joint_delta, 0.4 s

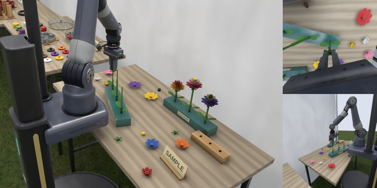R joints -36 26 107 0 47 23, 352 209 192, 1 0 -100, -21 98 0, 15. Torso joints 550. Base. Camera -359 -1013 876, 52 69 -51, 82 -57 6

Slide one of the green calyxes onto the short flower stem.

R500515504500481500497 B500500500
